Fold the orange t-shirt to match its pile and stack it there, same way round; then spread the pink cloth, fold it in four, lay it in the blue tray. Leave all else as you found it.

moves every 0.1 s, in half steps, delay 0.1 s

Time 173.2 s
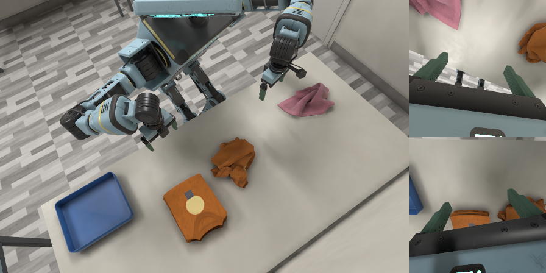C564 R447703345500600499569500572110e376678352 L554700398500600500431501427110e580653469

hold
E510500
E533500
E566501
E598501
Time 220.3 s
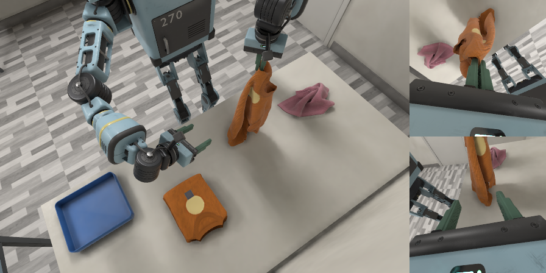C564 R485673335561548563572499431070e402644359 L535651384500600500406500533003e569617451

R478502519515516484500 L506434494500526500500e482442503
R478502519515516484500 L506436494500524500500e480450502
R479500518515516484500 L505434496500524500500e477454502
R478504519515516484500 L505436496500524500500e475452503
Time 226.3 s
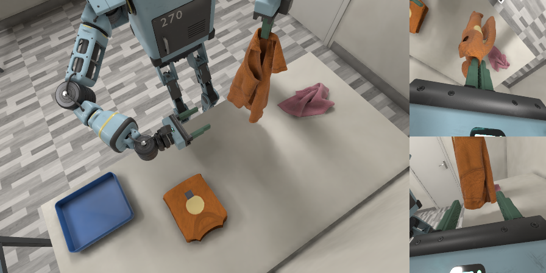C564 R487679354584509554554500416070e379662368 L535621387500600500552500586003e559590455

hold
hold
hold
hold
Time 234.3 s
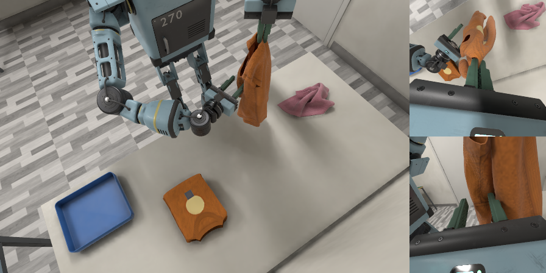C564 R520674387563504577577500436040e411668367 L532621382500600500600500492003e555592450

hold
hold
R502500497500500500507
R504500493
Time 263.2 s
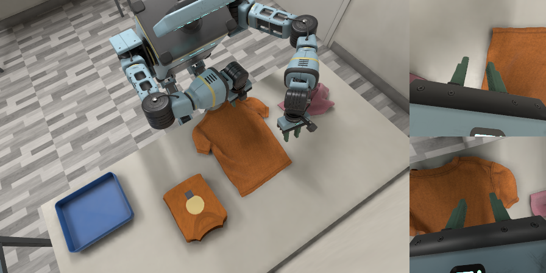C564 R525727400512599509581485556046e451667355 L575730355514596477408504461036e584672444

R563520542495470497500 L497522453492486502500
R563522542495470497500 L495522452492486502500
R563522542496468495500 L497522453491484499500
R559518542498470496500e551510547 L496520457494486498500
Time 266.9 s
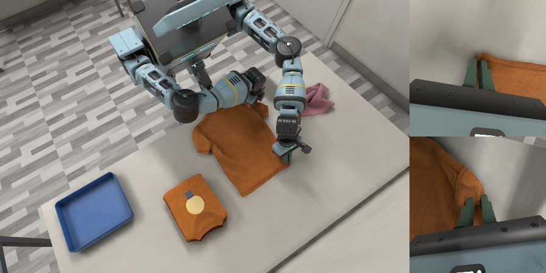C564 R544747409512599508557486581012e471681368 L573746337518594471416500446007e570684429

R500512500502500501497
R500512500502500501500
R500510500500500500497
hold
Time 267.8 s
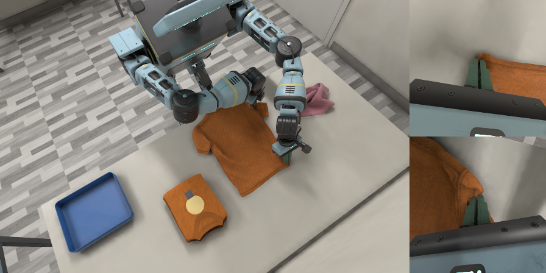C564 R544747409513599508557486581003e471681368 L573746338518594471415500447002e571684429

R495484497500512504500 L498496499
R490468494498516506500 L497490498
R485460490498516506500 L493484496
R478460486498516506500 L492482495
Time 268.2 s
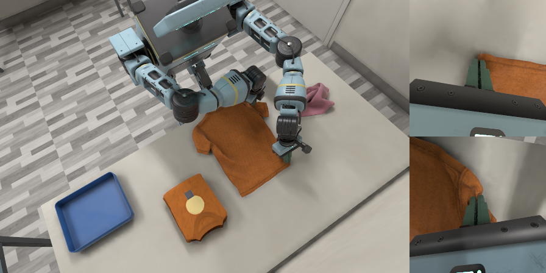C564 R543744409511599507563488577003e470678368 L572745337518594471415500447002e570683429

R475464484498516506500e486468491 L490484494
R473470483497516508500e483470489 L491486492
R470474481498516506500e480474487 L488488490e486490491
R466478479498516506500e475480484 L485490490e482490487
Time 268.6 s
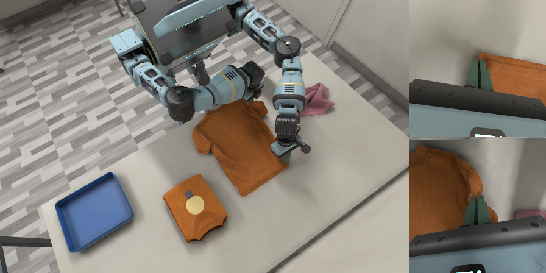C564 R537736405507600505572492569003e467672365 L570741336518594471416500446002e569682428

R465480478497516505500 L486488489
R462488478497514505500 L484500492
R463488476497514505500 L486496489
R462494478498516506500 L486496489
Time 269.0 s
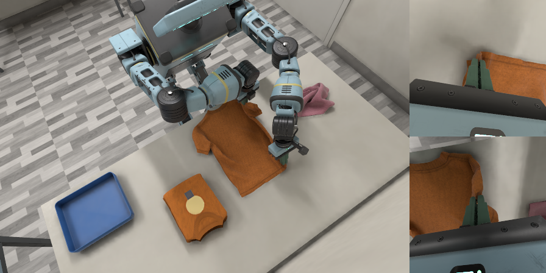C564 R529731401504600502580495560003e461668361 L567740334518594471415500447002e566681426

R460500477498516506500 L483500489
R461506475497516505500 L483502489
R463510476496516507500 L486506489
R463514479496516507500 L486508489
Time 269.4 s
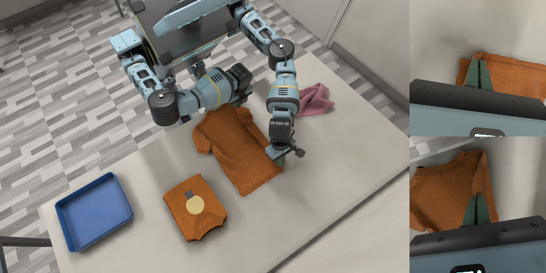C564 R521731396501600500587499550003e454666358 L564739331518594471416500447002e562681423

R465518480497516505500 L486508489
R473518483497514505500 L488508493
R485510490498508503500
L500502500
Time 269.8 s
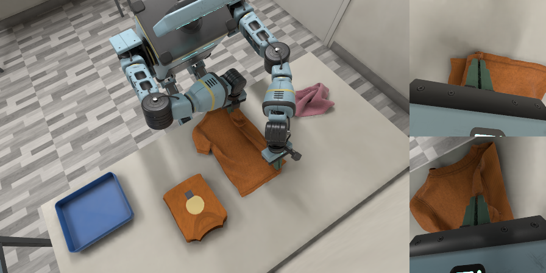C564 R513735391496600498592504539003e450667355 L560741329518594471415500447002e558683421

hold
hold
hold
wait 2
R498506499500504500500 L492500495
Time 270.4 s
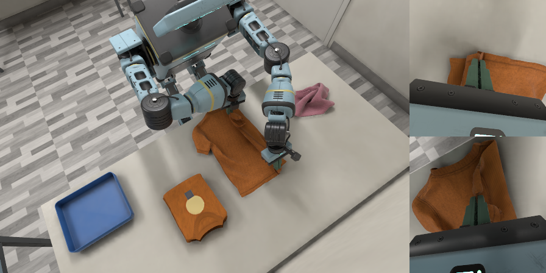C564 R513735391496600498592505538003e449667355 L560741329518594471415500447002e558683421

R495512497499508502500 L484500488
R493514496498510503500 L481500485
R493512496496510502500e503498502 L482500487
R493512496496510502500e503498502 L481500488
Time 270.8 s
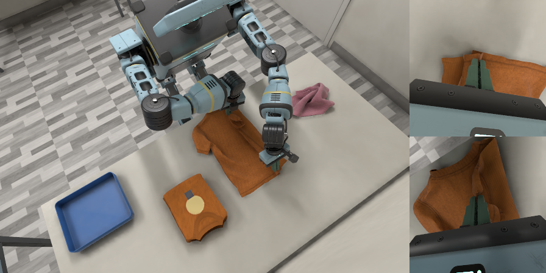C564 R512737390495600497594506534003e449668355 L558741327518594471415500447002e554684419

R493512496498508503500e502500501 L481500488
R493514496498508503500e498500499 L482502487
R495512497499510502500 L484500488
R497506498 L491496492
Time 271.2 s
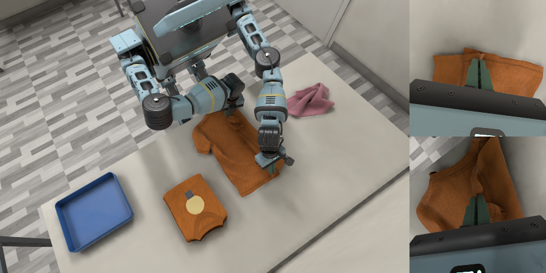C564 R511740390493600495596508528003e450667355 L554742324518594471415500447002e548685417

hold
hold
hold
hold
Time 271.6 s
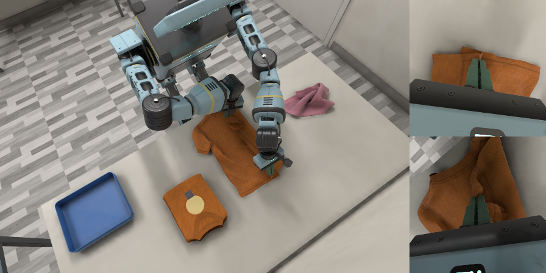C564 R510741389492600496596508525003e449668355 L552741323518594471415500447002e546685416

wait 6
R503504502 L497504498
R505508503 L492508495
R505510503 L490510494
R503510502 L492510495
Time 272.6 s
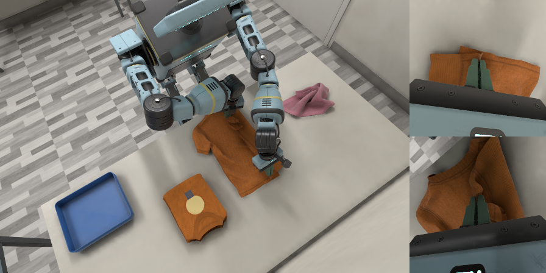C564 R511742390492600496596509525003e450668355 L551742323518594471415500447002e544686416

R504510505 L490510496
R504510505 L492508497
L497504498
L498502499
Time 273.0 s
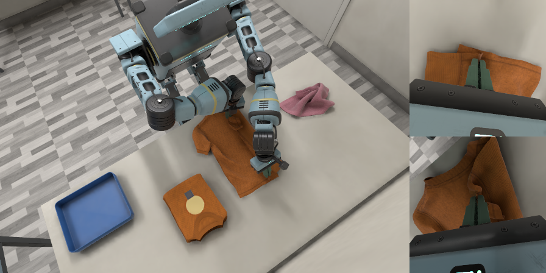C564 R512744390492600496596509525003e452670355 L550744322518594471415500447002e541687415

R500500500
hold
hold
R492498490496500507519 L497498498494500506520
R483494482491500514500 L493494496488500511500
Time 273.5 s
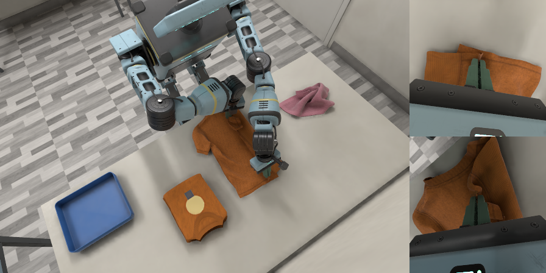C564 R511744390492600495596509525007e452670355 L549744322518594471415499447005e541687414

R481490481491500514500 L494490494487500513500
R482488484493500512500 L492488497488500511500e540486516
R484482488 L491484499491500511500
R488478493496500502500 L494482501492500509500
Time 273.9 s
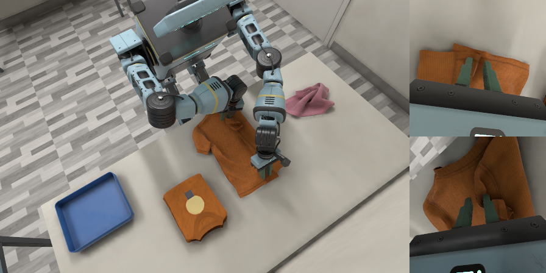C564 R507741386482598489595520524022e453667356 L548742321510592462416487447022e550686418

R490476496 L495480504494500506500
R492476497500500500500 L497478505495498504500
R492476497 L495478504494498506500
R492476497 L495480504496500507500
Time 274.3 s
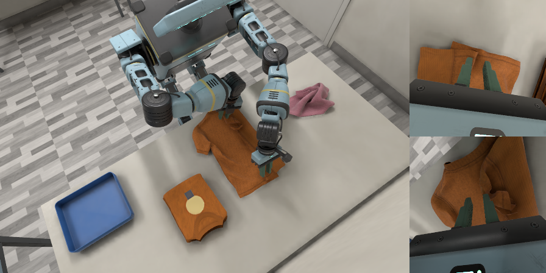C564 R505736386482598489595520524022e450664356 L547737321506590458417480447022e556683420

R492476497 L498480503497500505500
R492476497 L496480502495500504500
R492474497 L496478502494500506500
R495476497 L496480502494500506500
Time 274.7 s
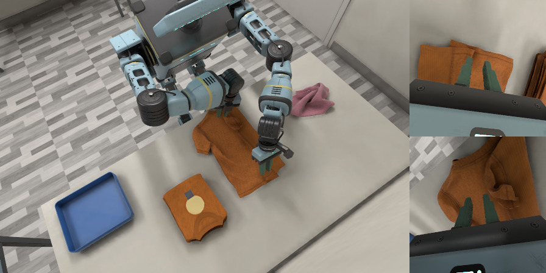C564 R504731385482598489595520524022e448661355 L546733322502589454418475448022e560681422

R497488498 L496488502
R498496499
L500500500
hold
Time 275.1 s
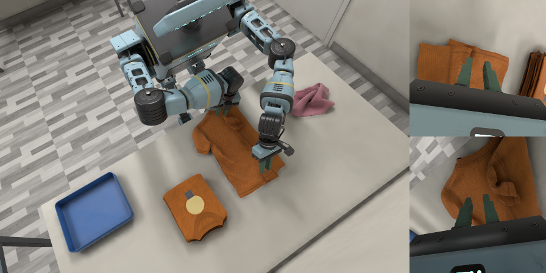C564 R503728385482598489595520524022e446660355 L545731323501588452419473449022e562680424

hold
hold
R480492475503498495518 L511492535504500500523
R460484451506496490500e423494472 L522484571512502500500
R452480441507498488500e408494473 L529480582513502499500
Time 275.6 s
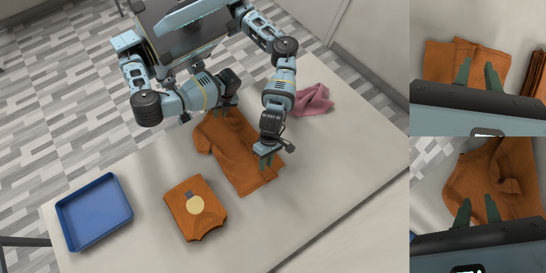C564 R500727381485598490595517525035e443660354 L547729328500589455419474448035e565679426

R454482442506498490500 L526480583512502500500
R455482443506496490500 L526482585513502501500e554472553
R458482443507496488500 L526480585514504500500
R465484440509496489500 L522482585513504499500
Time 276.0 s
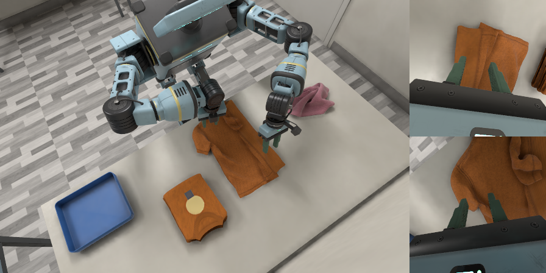C564 R490723368493600495596508528040e423660348 L553725346500593463418479447045e578674437

R473486438506496490500 L516484586513504501500
R486490432498494492500e453506499 L513488588515506502500
R497492427493492493500e473498502 L505488589514512504500
R509496423490490494500 L500490590516514505500
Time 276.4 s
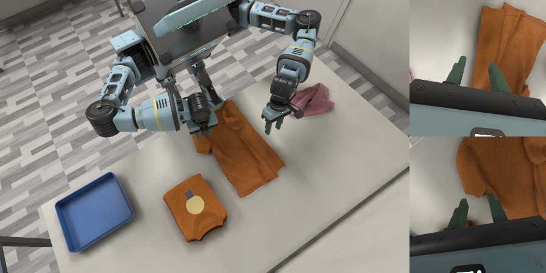C564 R484720354501600497595500533040e408663347 L556722365498596472416483449045e588671449

R517498421487488494500 L496494592517514506500
R521500421485488493500 L492492592515514507500e525490554
R526500422486488491500 L492492592515514507500
R526500422488490493500 L492492592517516506500
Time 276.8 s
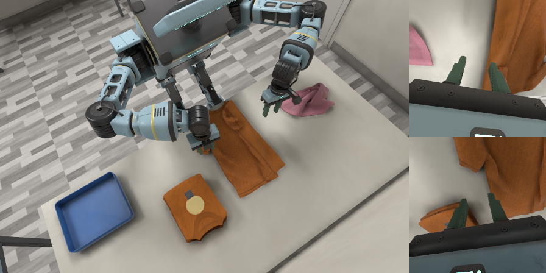C564 R488719336506599488591499541040e407664347 L555720385491598482411484457045e594669461

R523502427489490495500 L491496585516514505500
R514500455492494495500 L496498552510508504500
R505500484497498498500 L498498518
R500500500
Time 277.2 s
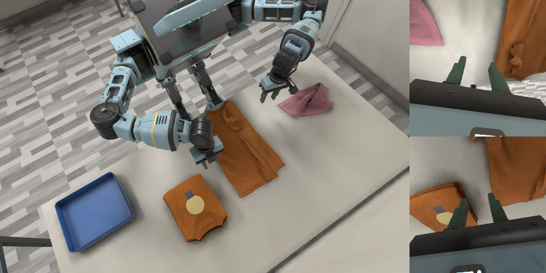C564 R492719324511598483589499546040e410666346 L553719399487599492409485462045e598670470

hold
hold
hold
R521506485497498498500 L470506491503494495491
R544512468495494497500 L442512480507488493500
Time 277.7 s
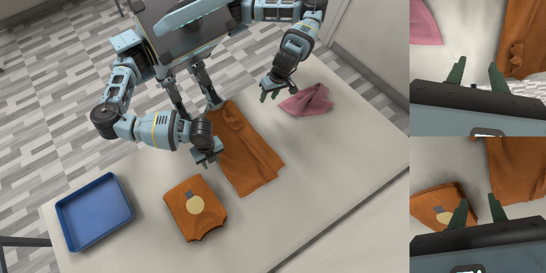C564 R492719324510598483588499547040e410666346 L553719399487599492409485462045e598670470

R551518461492492497500e549504501 L430516472508486491500e464482425
R550516463492492497500 L432516473509486489500e458482424
R551516464492494497500 L432516476507486488500e453482425
R552522462492494495500 L435520475507486488500
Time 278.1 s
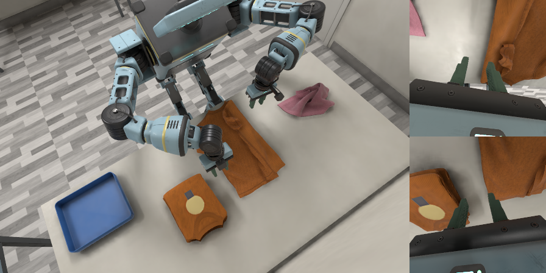C564 R502722316513597478586500551040e420667346 L539722393495600497412494453036e590666455

R550536463493496496500 L444526476504490493500
R547546463493498496500 L451530481
R546554465493500496500 L460534484
R541552469493500496500 L468534487
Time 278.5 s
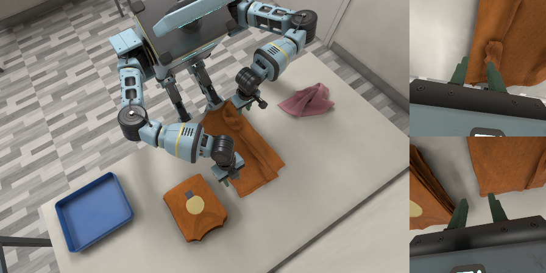C564 R512730308516595474584500554040e431673347 L527728388500600500416501446036e581666442

R523534482 L481520493
L492506497
hold
R500498500
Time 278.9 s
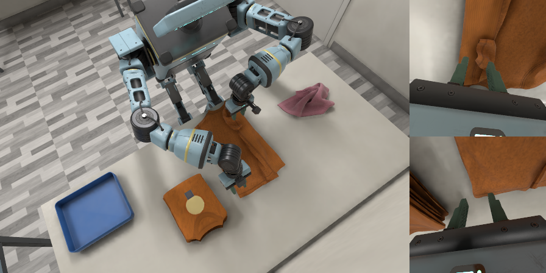C564 R518737304518594471584501554040e437678348 L522732386500600500416500446036e578669438

hold
L500502500500500500494
L500512500
L497522501
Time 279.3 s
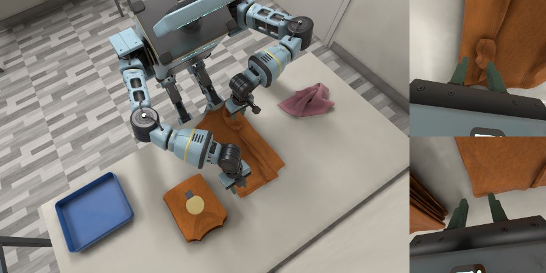C564 R518737304518594471584501554040e437677348 L522732386500600500416500447036e578669438

L497528501
L497528501
L496528500e499508497
L496526500
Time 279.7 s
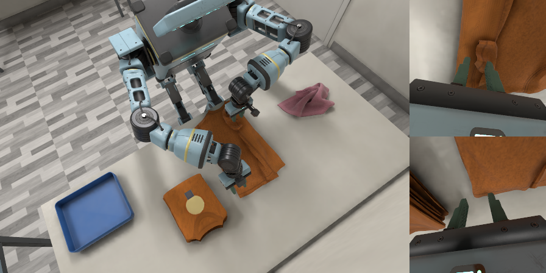C564 R518737304518594471584501554040e437677348 L522738387500600500415500447030e578672437

L497526501
L497526501
L497516501
L500506500
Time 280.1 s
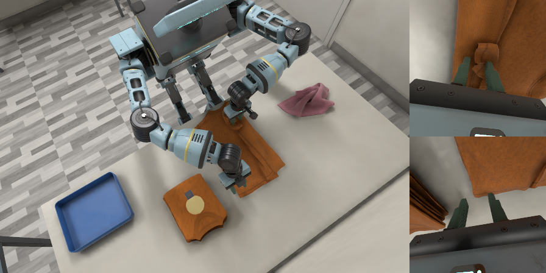C564 R518737304518594471584501554040e437678348 L521744387500600500416500447030e578674436

hold
hold
hold
L502498501500500500496
L506498502
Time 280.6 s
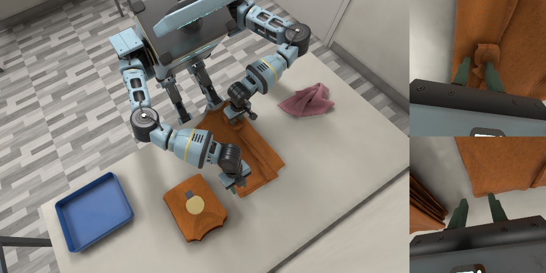C564 R518737304518594471584501554040e437678348 L521745387500600500415500447030e578675436

L508500503500500500496
L507502504
L504500505502500501496
L505500503
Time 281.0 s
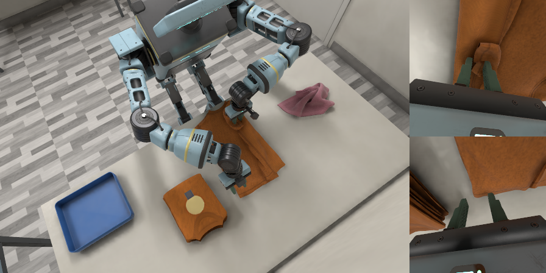C564 R518737304518594471584501554040e437678348 L522744387500600500415500447018e579675437

L507500504500500500496
L507500504
L503500502500500500496
hold
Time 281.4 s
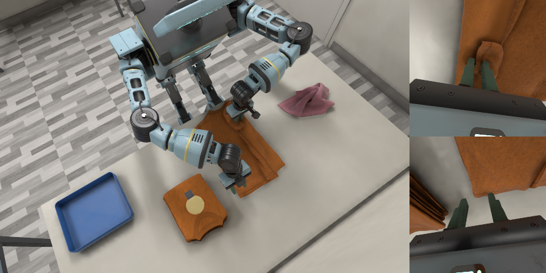C564 R518737304518594471584501554040e437678348 L523744388500600500415500447010e580675438

L500500500500500500497
hold
L500500500500500500497
hold
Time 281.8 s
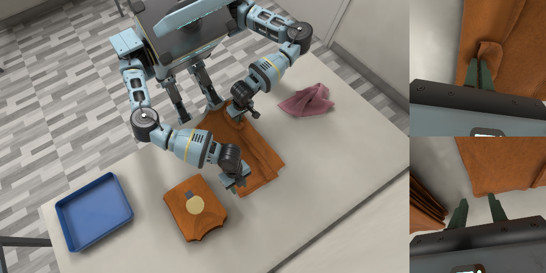C564 R518737304518594471584501554040e437678348 L523744388500600500415500447002e580675438

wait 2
L498498499
L494488494
L489474488
L484470485
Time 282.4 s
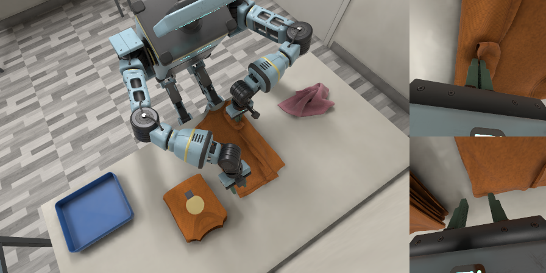C564 R518737304518594471584501554040e437678348 L522743387500600501415500447002e579675438

L480474483499502502500
L476484478495506504500
L473492476492510509500e489496491
L470500476494512510500e489506488
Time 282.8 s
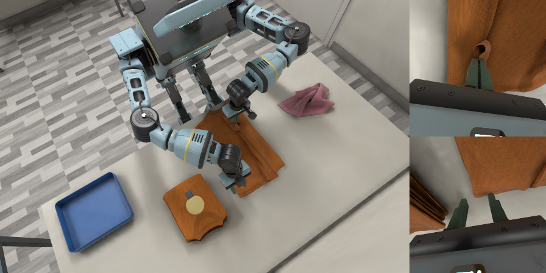C564 R518737304518594471584501554040e437678348 L518738383497600498414497449002e576673435

L471506475494512510500e490512489
L473514476494512510500e492518490
L476518478492510509500
L477526481493508507500
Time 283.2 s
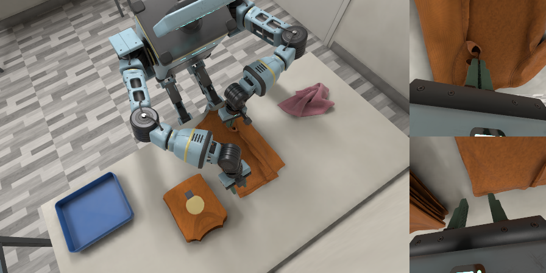C564 R518736304518594471584501554040e437677348 L511740378490599494410488458002e574674433

L478522482493508507500
L488514490495506504500
hold
L500500500
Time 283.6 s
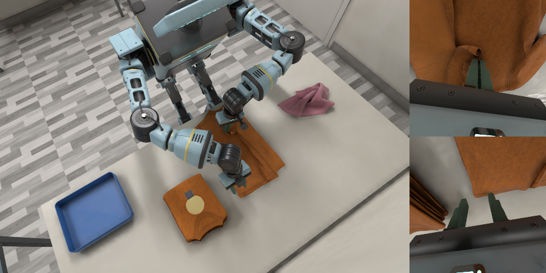C564 R518737304518594471584501554040e437678348 L508744375486599491409483463002e572679431

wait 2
L490500496499500502523
L483498494
L481498493499500502500
L481500493498500503500
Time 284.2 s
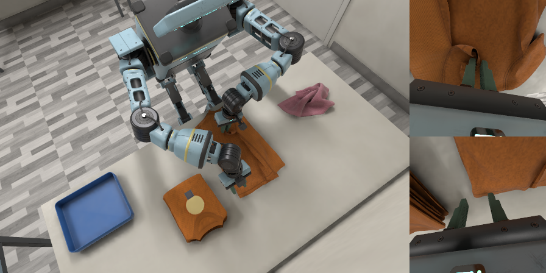C564 R518737304518594471584501554040e437678348 L506743374485598490409482463018e571679430

L481500493
L482498491498500503500
L489500495
hold
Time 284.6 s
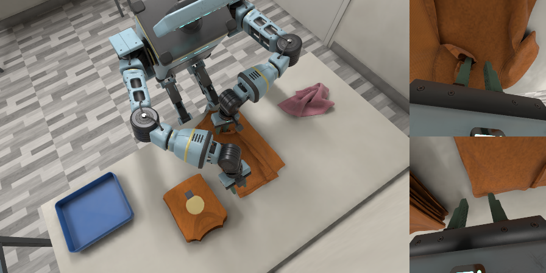C564 R518737304518594471584501554040e437678348 L502743372483598489409480463025e569680428

hold
L500500500
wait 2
L488476493500500500520
L476456485
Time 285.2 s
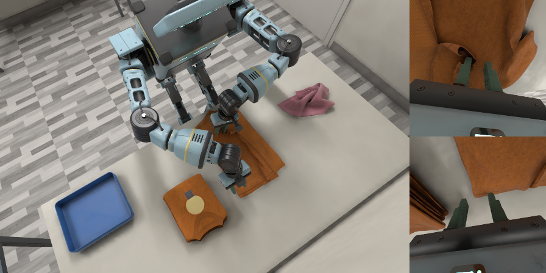C564 R518737304518594471584501554040e437678348 L502743372482598489409479463025e569680428

L468452480
L464458475e462472478
L457474470
L452488467
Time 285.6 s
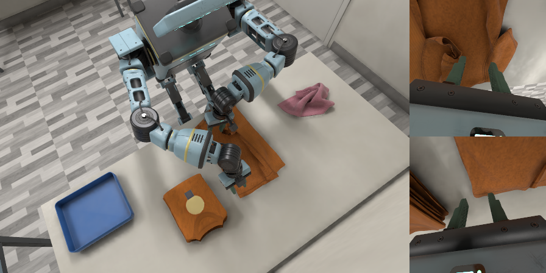C564 R518737304518594471584501554040e437677348 L495734368482598489409479463045e563675424

L448500467
L448502467
L448504467
L452504467
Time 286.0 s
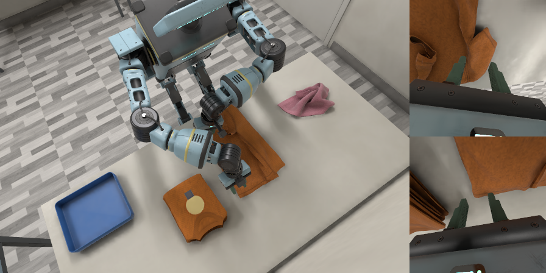C564 R518737304518594471584501554040e437677348 L484733360482598489409480463045e551676418

L471502479
hold
hold
hold
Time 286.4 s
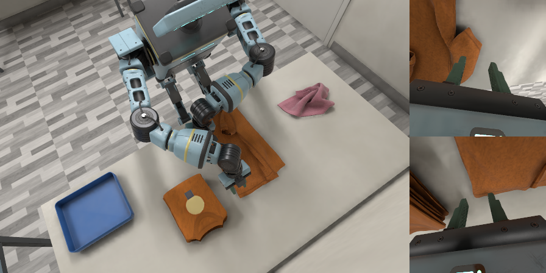C564 R518737304518594471584501554040e437677348 L477733356482598489409480463045e542677415

R499512497 L500514500e500498500
R499522494 L498528499
R499526494 L498532499
R500526496 L500530500
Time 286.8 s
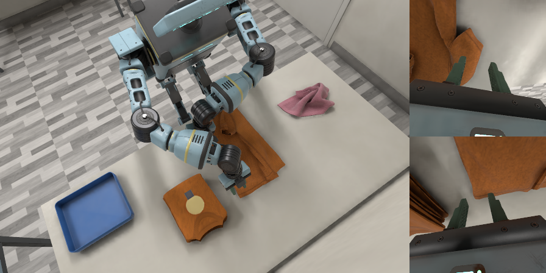C564 R518739303518594471584501554040e437679348 L477736356482598489409479463045e542678415

R500526496 L500530500
R499524494 L500532500
R499524494 L498532499
R499524494 L498528499
